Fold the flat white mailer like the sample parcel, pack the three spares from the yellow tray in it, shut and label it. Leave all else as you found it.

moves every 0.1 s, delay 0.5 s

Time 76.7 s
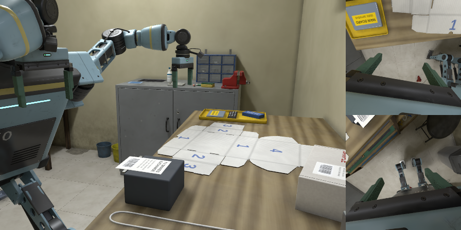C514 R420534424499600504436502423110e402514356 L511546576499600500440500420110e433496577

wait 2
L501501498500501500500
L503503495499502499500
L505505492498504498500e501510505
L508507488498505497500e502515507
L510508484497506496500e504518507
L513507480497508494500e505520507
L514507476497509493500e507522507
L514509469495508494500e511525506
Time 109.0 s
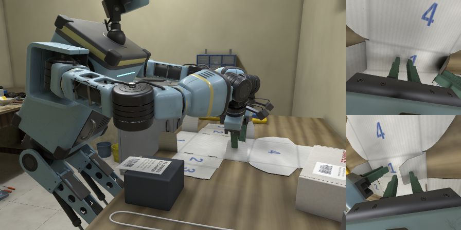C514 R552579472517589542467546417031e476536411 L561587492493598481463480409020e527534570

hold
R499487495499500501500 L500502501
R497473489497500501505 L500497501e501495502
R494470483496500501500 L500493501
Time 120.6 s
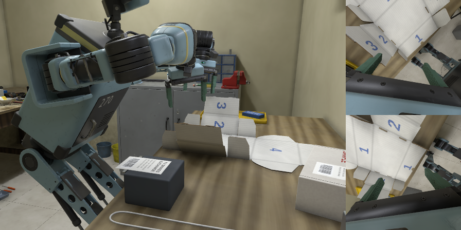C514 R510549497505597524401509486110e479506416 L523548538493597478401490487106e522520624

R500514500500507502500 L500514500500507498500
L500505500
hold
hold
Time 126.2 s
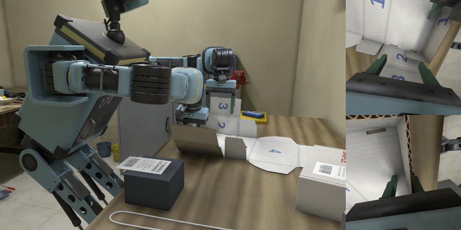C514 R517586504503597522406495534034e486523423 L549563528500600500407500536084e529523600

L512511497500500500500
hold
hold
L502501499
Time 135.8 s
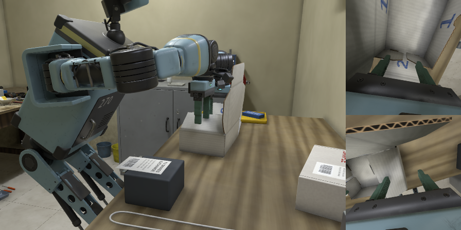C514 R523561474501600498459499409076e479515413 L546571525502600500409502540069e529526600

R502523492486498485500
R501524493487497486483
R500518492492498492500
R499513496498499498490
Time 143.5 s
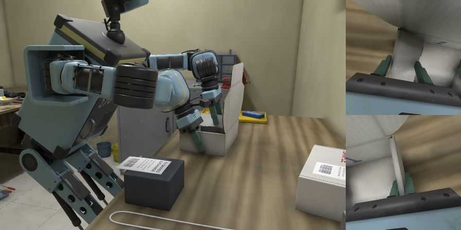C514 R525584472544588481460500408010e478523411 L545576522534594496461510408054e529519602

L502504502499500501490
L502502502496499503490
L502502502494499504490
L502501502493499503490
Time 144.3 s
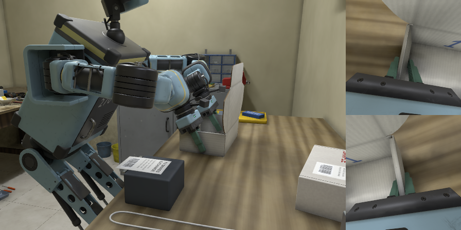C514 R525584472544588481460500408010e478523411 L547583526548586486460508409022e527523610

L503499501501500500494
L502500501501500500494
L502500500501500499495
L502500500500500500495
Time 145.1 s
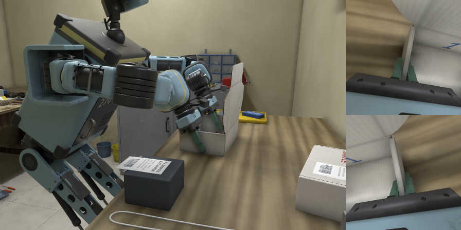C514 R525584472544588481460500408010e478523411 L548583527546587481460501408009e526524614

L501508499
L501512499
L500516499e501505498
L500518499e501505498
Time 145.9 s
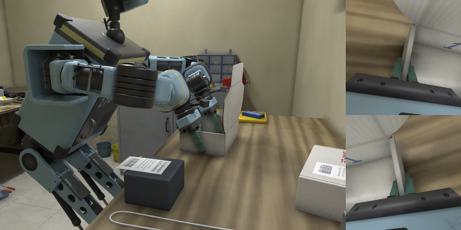C514 R525584472544588481460500408010e478523412 L548584526547586481460501408010e526525614

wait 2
L501520499
L502522499
L502523499
L502525499
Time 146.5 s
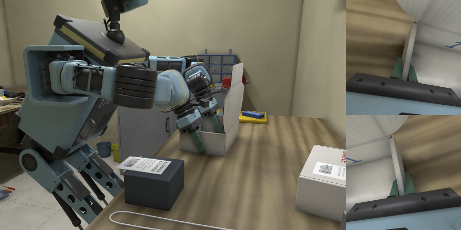C514 R525584472544588481460500408010e478523412 L548585526545587481460501408011e526525613

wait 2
L502513499
L502503499
L502498499
L502496499499500497490
L501497499
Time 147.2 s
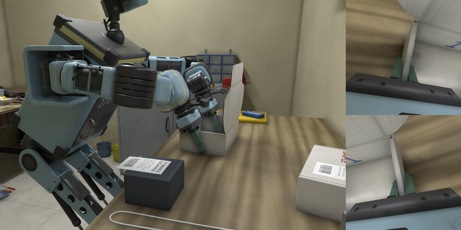C514 R525584472544588481460500408010e478523412 L548586526544588481460501408011e526525613

hold
L502498499
hold
hold
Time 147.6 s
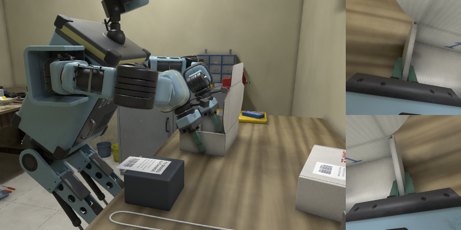C514 R525584472544588481460500408010e478523411 L548585527545587481460501408009e526525614

hold
hold
hold
hold
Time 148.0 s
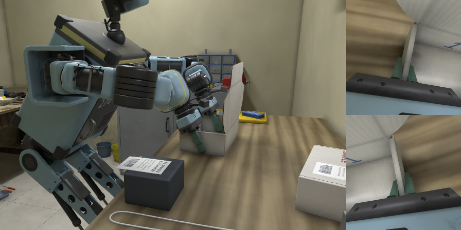C514 R525584472544588482460501408010e477523411 L548584527545587482460501408009e526525613

L502499500
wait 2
L501503500
L501507500
L501510500e500502500
L502511500499500499506
L502515500
L502518500
L501520500
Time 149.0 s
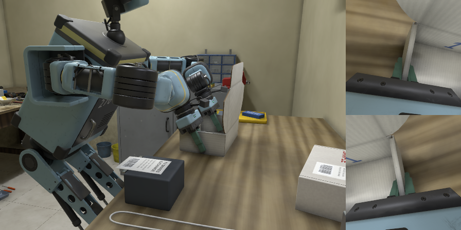C514 R525584472544588481460500408010e478523412 L548585527545587481460501408009e526525614

L501521500
L501521500
hold
hold
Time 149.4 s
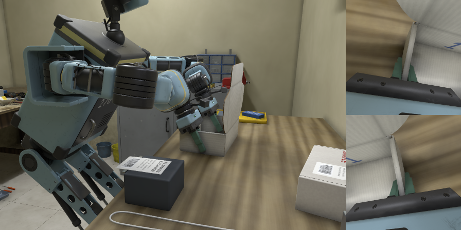C514 R525584472544588481460500408010e478523412 L548585527546587481460500408010e526525614

hold
R502509497498501498522 L501519500500500499510
R502505497 L501515500500500499509
R502497497498501499500 L501510500499500499522
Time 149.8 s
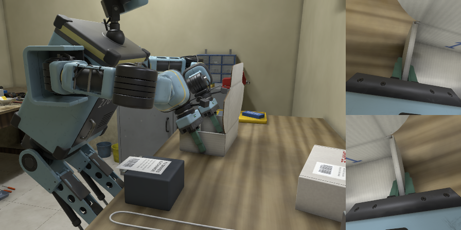C514 R525584472544588481460500408010e478523412 L548586527545587481460500408009e526525614

R500477499500500503500 L502504500499500498500
R497455500503500508500 L502496500500500498516
R492444499505500512500 L499475501
R488446496505500514500 L494453504e498474506
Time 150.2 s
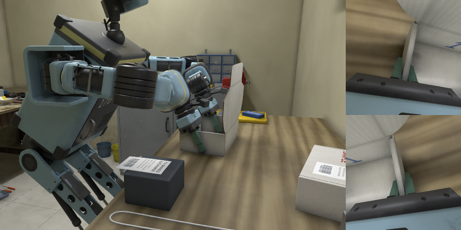C514 R525584472544588481460500408025e478523412 L548586527544588481460500408018e526525613

R480453485506500515500e482474487 L492446513500504499500e492467519
R473461474506500516500e473481478 L493452524501508500500
R469464468506501516500 L500468538503514502500
R468470467506501516500 L507486550505519503500
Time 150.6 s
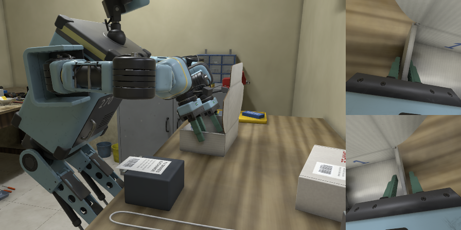C514 R523569472534593485460500408032e476515410 L548581527545587481460500408034e526523614

R475476474505500512500 L513495557506522503500
R484485482503500508500 L514498557506523502509
R492493491502500505500 L512502554506526503500
L508504549506528503518e472504529
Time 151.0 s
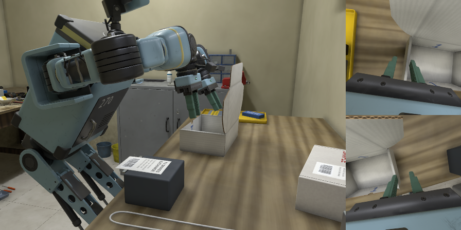C514 R512550463513599494460499408032e466506402 L546561537542588478450502414034e520512627

R500501499 L506507544507528503500
L503508539507528503515
L502510535507529503500
L502509534507529502515
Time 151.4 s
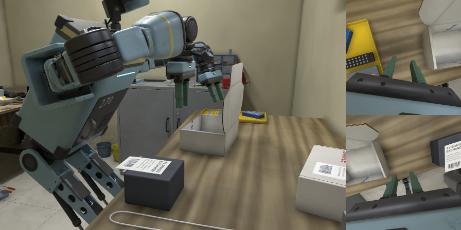C514 R504542456500600500461500408032e459506397 L551560561530591472423506436043e506516647

L501510533508529502500
L500511533508528503513
L501516531507527503500
L501520527506523502500
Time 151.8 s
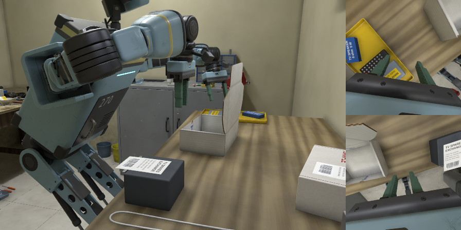C514 R504542455500600500461500408032e458505397 L553563578513595472404506474071e498517654

L500514517504514502500
L500505506
L500500500500501500500
L500500499
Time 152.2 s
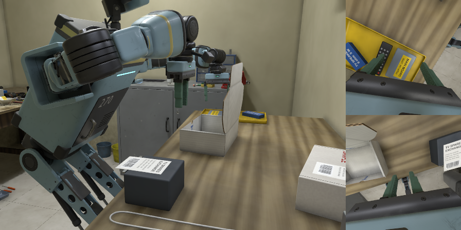C514 R504542455500600500461500408032e458505397 L554568592499598480401502516097e497519655

hold
hold
hold
hold
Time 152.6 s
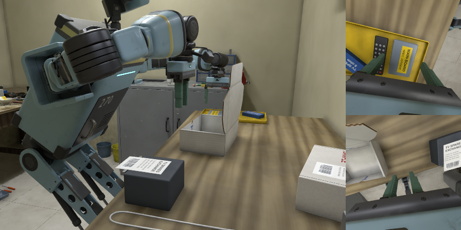C514 R504543455500600500461500408032e458505397 L554572597495598483404500528097e497520655

R499500500 L499500500
R498500500
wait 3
L500518507e495501504
L500533512
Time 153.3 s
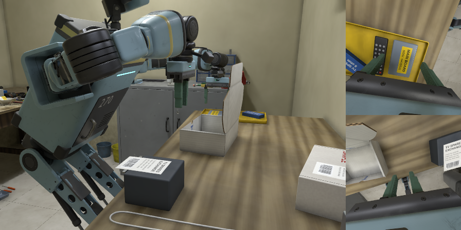C514 R504543455500600500461500408032e458506397 L554572597495598483404500528097e497520655

L500532510
L500523504
L500515500
L500510500
L500505500
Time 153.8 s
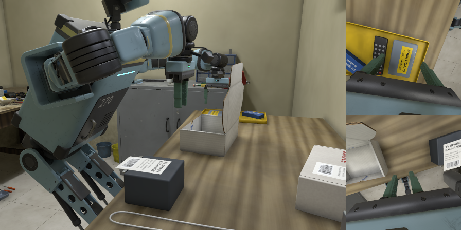C514 R504543455500600500461500408032e458506397 L554577598495598483404500528097e495521656

hold
hold
L500500499500500499494
hold
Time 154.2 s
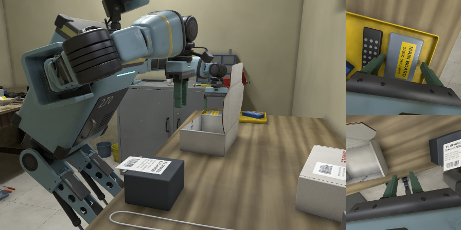C514 R504543455500600500461500408032e458506397 L554586600495598483404500528097e495523656

L500499500500500500494
hold
L500500500500500500494
L500500500
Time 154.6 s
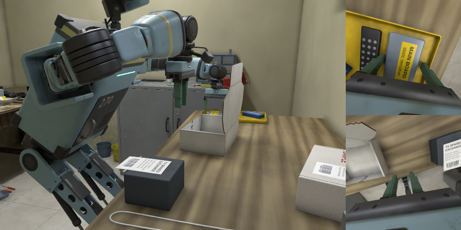C514 R504543455500600500461500408032e458506397 L554586600495598483404500528096e495523656

hold
hold
hold
hold
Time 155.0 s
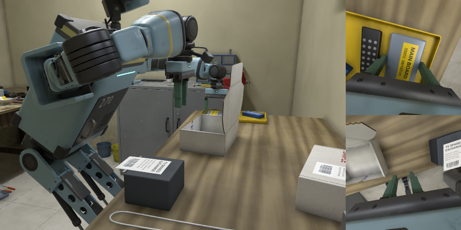C514 R504543455500600500461500408032e458506397 L554586600496598483404501528085e495523657

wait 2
L500478495500495500500
L500458488500490500500
L499459477500482500500
L499473469500476501500e511490492
L499481466500473501500e514490489
L499484466500472500500e515490488
L499485466500472500500
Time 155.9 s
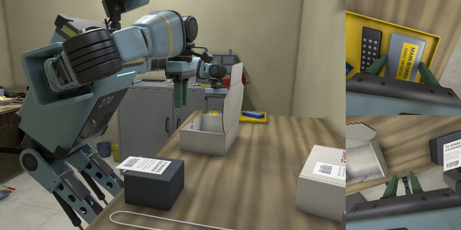C514 R504543455499600500461500408032e458506397 L554580599497598483403501523085e495521656

R500499500 L499484466500472501500
L499484464499472501500
L497486461499472500500
L493490454500475500500
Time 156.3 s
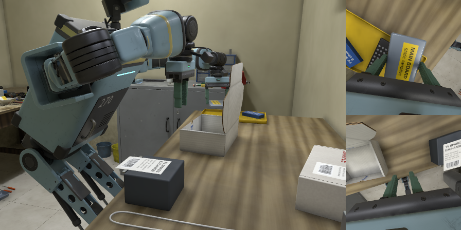C514 R504543455499600500461500408032e458506397 L553569586502599483401500488085e501517652

L488493448500479500500e526486463
L485497445500484500500
L483500446499488500500
L482502446499490501500
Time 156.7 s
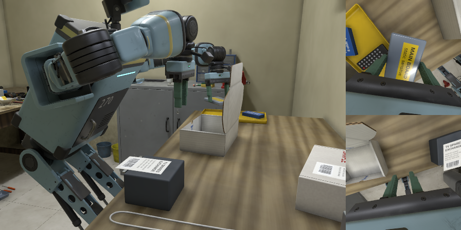C514 R504542455500600500461500408032e458506397 L553562570509599485414500448085e509513643

L483502446500490501500e520493450
L483502445500489500500e516490448
Re500499500 L482502445500490500500e512492446
L482502446500490500500e509494445
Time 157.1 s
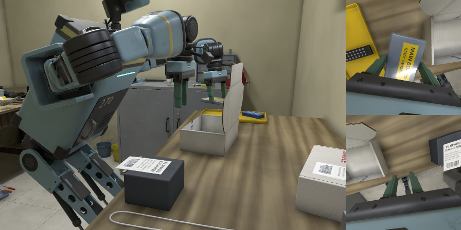C514 R504542455500600500461500408032e458506397 L547560548513598489432501426085e520509626

L483500446499490499500
L484505446499491500500
L486505448499492500500
L491507459500495500500
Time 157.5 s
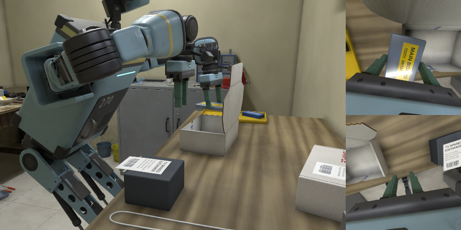C514 R504543455499600500461500408032e458506397 L539561524514599491445501417085e527506604

L496508473
L500505488
hold
hold
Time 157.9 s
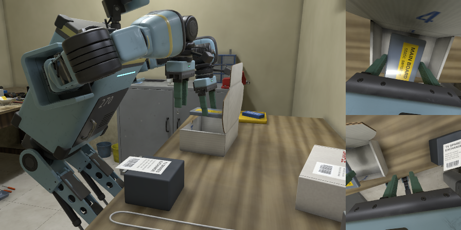C514 R504542455499600500461500408032e458505397 L532562501516599493457500410085e528505579

hold
L500500500
hold
L500502500500500500490
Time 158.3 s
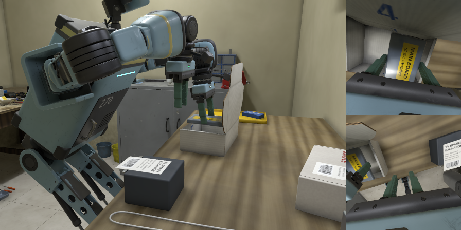C514 R504542455500600500461500408032e458505397 L530565491516598494460501408085e527507572

L502512500e501504500
L504524500e501508499
L503534500500499500500
L501538500
L500534500
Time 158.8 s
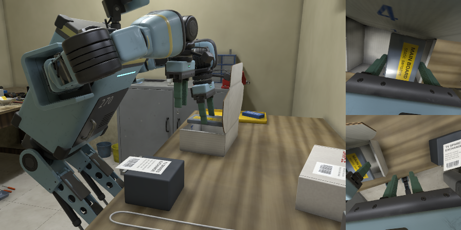C514 R504542455500600500461500408032e458505397 L530565491516598493460500408084e527507572

L500525500
L500516500
L500509500500500500510
hold
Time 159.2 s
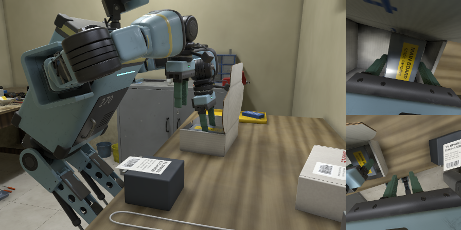C514 R504543455500600500461500408032e458505397 L531579491516599494461500408084e528513571

hold
hold
hold
hold
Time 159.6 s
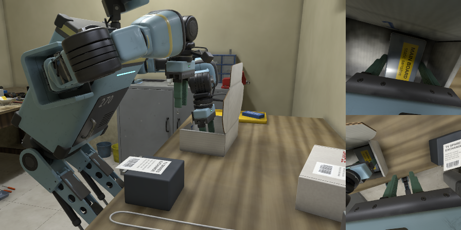C514 R504542455500600500461500408032e458505397 L531587491516598494461500408091e528518571

L498474501e500484504
L497449503e499470507
Re500500500 L498441511500501500500e499467515
L500448522e499471524
L508467538500502500500e501482540
L516485551500503500500
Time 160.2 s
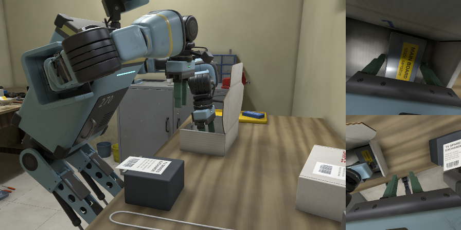C514 R504542455500600500461500408032e458505397 L531586491516599494461500408094e528516571

L519496558500504501500
L520498559500504500500
L519499558500503500500e491504556
L519499558501503500500e487503553
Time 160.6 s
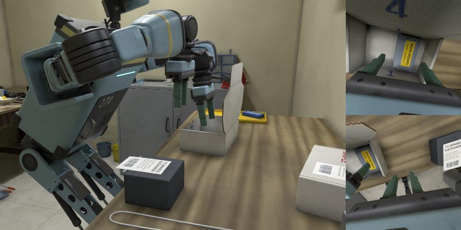C514 R504542455500600500461500408032e458505397 L531562498516598493459500409094e528504582

L519500558501504500500e483504552
L519500558500504500500e480507550
L521498557500503500500e478507546
L523499557500504500497e477508541
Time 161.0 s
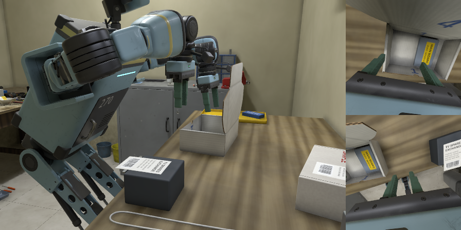C514 R504542455500600500461500408032e458505397 L539560523516598492454500411094e526506608

L528502553501505500500e480507532
L535505548501506500490
L543507542500507500500
L548508537500508500492
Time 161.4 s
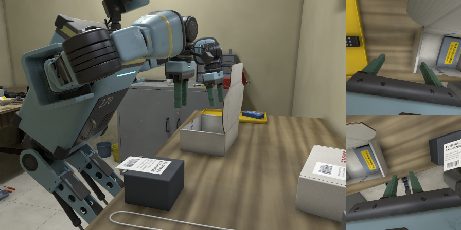C514 R504542455500600500461500408032e458505397 L548560548515598491450500414094e518509630

L549508535500509499500
L550509534500509499492
L550509534501508499500e513502484
L549510533501508499494e515502479
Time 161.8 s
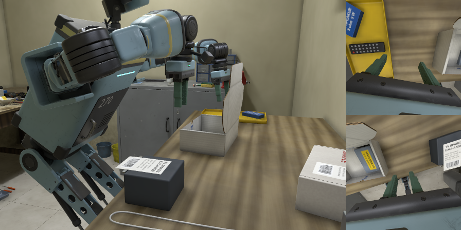C514 R504542455500600500461500408032e458505397 L562561570514599490443500418084e511512640

L545513529500508499500e517505475
L539518525500507499500
L526514516501504499500
L511506506501502499500
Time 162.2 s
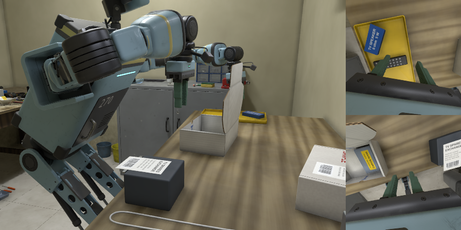C514 R504542455500600500461500408032e458505397 L583565585512599488433499426068e515515637

hold
hold
hold
L499518499
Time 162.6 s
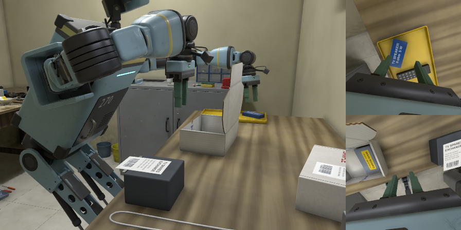C514 R504542455500600500461500408032e458505397 L601571597511599487425499433062e521518626

L498534500
L498535500
L500523500
L500515499
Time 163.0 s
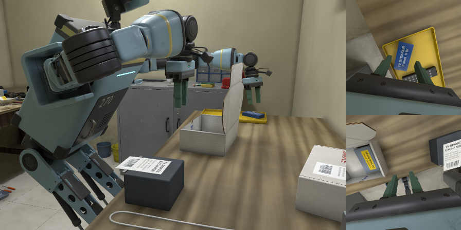C514 R504542455500600500461500408032e458505397 L602571598511599487425500434062e521518626

L500509499
L500505500
hold
hold
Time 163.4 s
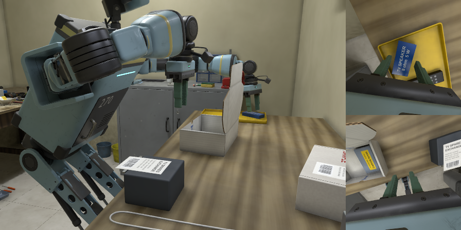C514 R504542455500600500461500408032e458505397 L601583598511599487425500434062e521524626

L500499500500500500494
hold
L500499500500500500494
L500500500500500500494
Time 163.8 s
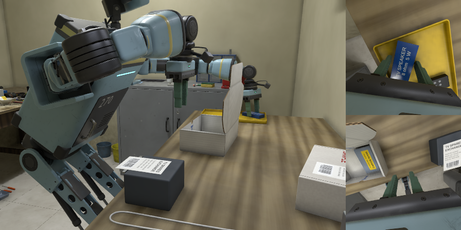C514 R504542455500600500461500408032e458505397 L601587598511599487425500434062e521525626

L500500500500500500494
L500500500500500500494
hold
L500500500500500500494
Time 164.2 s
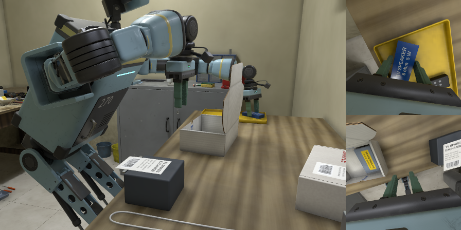C514 R504542455500600500461500408032e458505397 L601587598511599487425500434052e521525626

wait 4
L494478495500499500500
L485458489500498500500e491477516
L472459481500495500500
L462475474500493501500
L457483470500492501500
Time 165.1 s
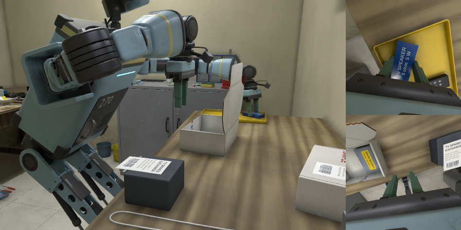C514 R504542455500600500461500408032e458505397 L601587598512598487425500434048e521525626

L454484467499491501500
L452484466499491501500
L451484465500491501500e494490507
L452485465500491501500e497489501
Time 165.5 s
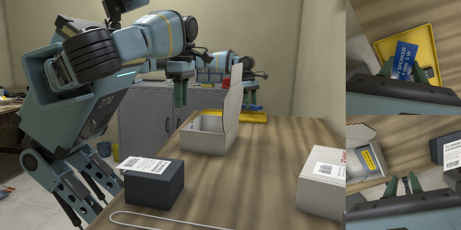C514 R504542455500600500461500408032e458505397 L593573592513598488428501430048e516517635

L453486463500491501500e502488495
L459490457500492501500
L467493450500493501500
L476499445500494501500
